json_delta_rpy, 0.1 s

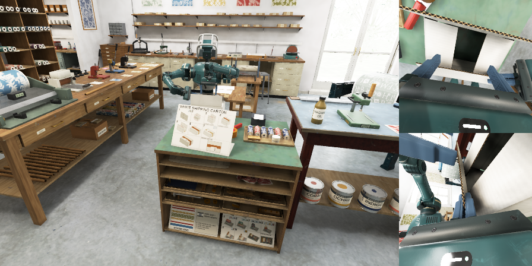R 520 4 232, -40 87 -29, 58 -1 -82, 3. L 575 103 279, 4 0 -100, -2 -100 0, 110. Base. Camera 2348 365 786, -88 -17 -44, -19 98 1

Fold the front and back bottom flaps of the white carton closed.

{"right": {"position": {"x": 1.6, "y": 0.4, "z": -3.8}, "rotation": {"roll": 0.1, "pitch": 4.1, "yaw": 0.0}, "grip": 0.01}, "left": {"position": {"x": 13.6, "y": 0.8, "z": 12.3}, "rotation": {"roll": 0.0, "pitch": -2.7, "yaw": 0.0}}}
